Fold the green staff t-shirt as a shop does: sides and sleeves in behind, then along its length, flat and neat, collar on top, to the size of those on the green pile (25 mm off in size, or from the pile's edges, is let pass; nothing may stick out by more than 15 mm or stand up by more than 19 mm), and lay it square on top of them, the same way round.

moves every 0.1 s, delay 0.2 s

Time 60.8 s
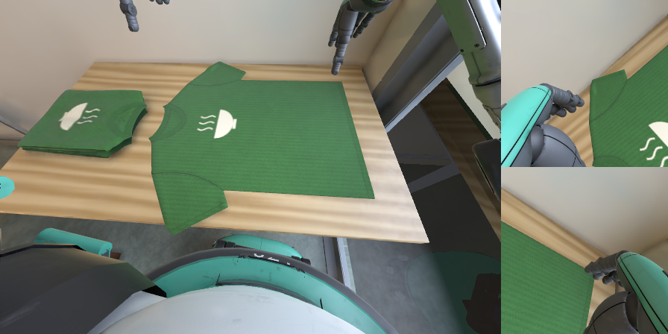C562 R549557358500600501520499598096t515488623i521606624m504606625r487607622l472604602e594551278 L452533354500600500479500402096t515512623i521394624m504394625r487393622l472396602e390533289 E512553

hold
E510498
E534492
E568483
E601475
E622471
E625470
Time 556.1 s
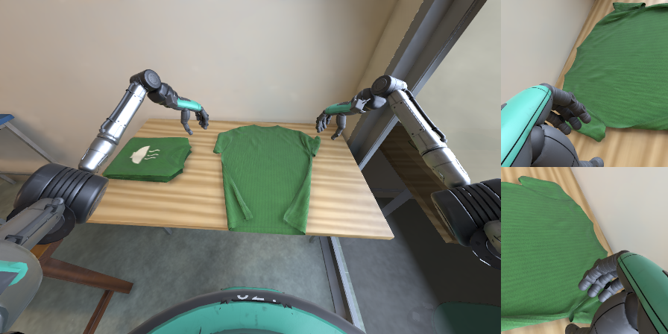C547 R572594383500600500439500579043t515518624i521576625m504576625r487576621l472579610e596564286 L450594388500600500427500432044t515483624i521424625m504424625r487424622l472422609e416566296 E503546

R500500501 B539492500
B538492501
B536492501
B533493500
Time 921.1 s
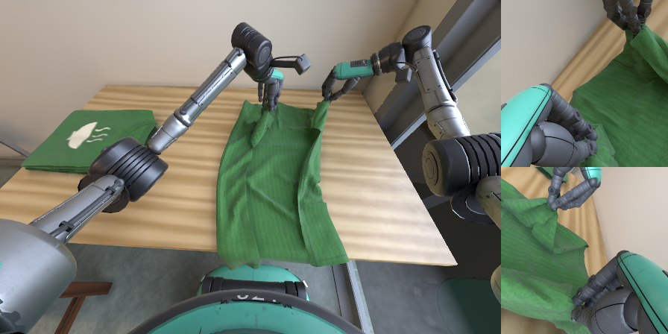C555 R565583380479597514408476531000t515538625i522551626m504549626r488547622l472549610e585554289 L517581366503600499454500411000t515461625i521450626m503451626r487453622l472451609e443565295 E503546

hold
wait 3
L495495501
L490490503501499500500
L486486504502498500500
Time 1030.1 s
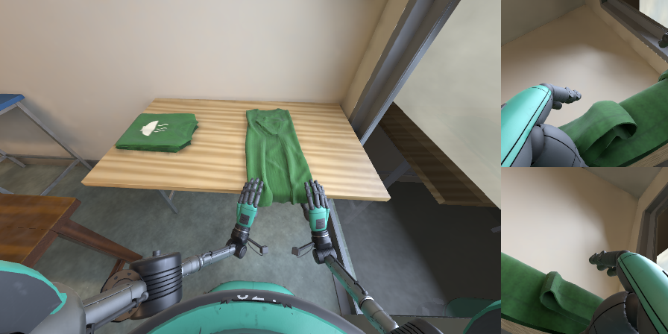C549 R553643339481507598498400507096t515507625i523621617m504624622r486621616l470609600e571604235 L509645341536507593497600494096t515501625i522384620m504376622r486379616l469391599e454600262 E503546

R500520500e496524495 L500521500500500500500e498529486
R500512501e497518496 L500514501e500522487
R500503501e497508497 L500504501e503510491
Le503501495
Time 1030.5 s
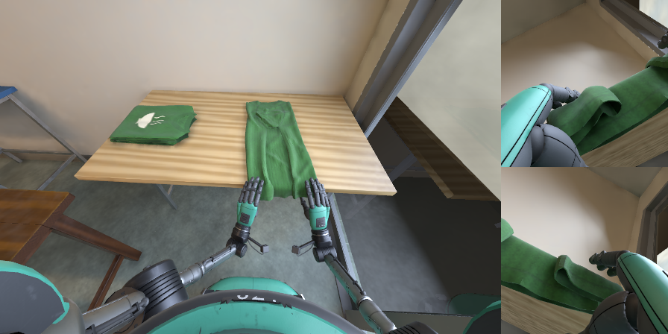C551 R552642336481507598498400507096t515507625i523621617m504624622r486621616l470609600e569604230 L509644338535507593497600493096t515501625i522384619m504376622r486379616l469391599e454602253 E503546

hold
L500500500
hold
hold
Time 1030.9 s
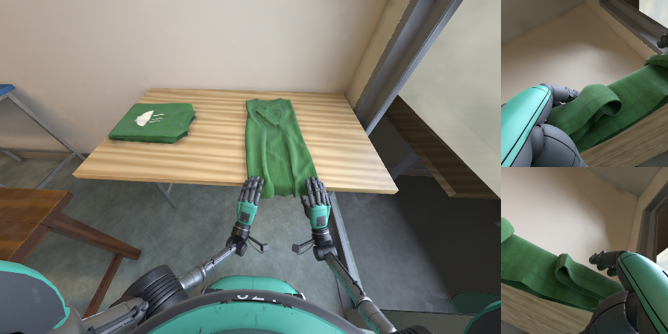C551 R552642336481507598498400507096t515507625i523621617m504624622r486621616l470609599e569605230 L509644338535507593497600494096t515501625i522383619m504376622r486379616l469391599e455603252 E503546

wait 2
Lt500501500
Lt500497500
Lt501487502
Lt502485502
Lt502487501
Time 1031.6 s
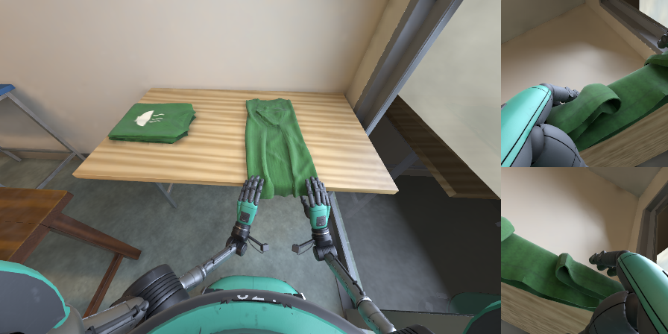C551 R552642336481507598498400507096t515507625i523621617m504624622r486621616l469609599e569605230 L509644338535507593497600494096t515497625i522383619m504376622r486379616l469391599e455603252 E503546

hold
hold
Lt500497500
Lt500496500
Lt501495499
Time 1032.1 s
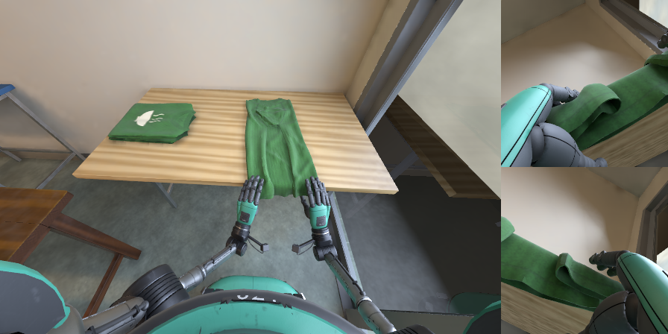C551 R552642336481507598498400507096t515507625i523621617m504624622r486621616l469609599e569605230 L509644338535507593497600494089t517484626i522383619m504376622r486379616l469390599e455603252 E503546

Lt501494499
Lt501495499
Lt500496499
Rt499493499
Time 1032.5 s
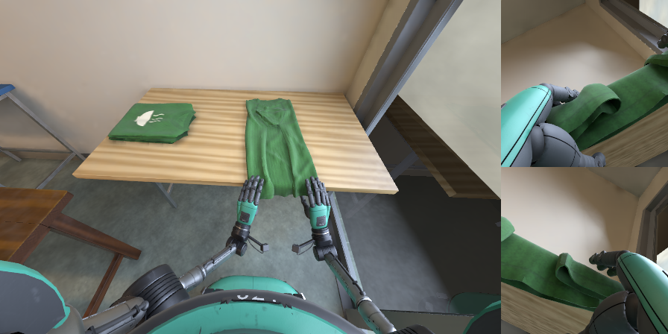C551 R552642336481507598498400507096t515507625i523621617m504624622r486621616l469609599e569605230 L509644338535507593497600494082t518477625i522383619m504376622r486379616l469390599e455603252 E503546

Rt500504500
Rt501514501
hold
Rt502511500
